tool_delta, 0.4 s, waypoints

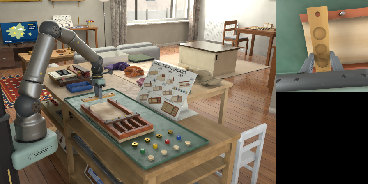R -246 595 1582, 0 100 0, 56 0 -83, 39. Base. Camera 693, 0 34 94, 100 0 0

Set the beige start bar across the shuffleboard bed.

R501558507500500500490 B500500500
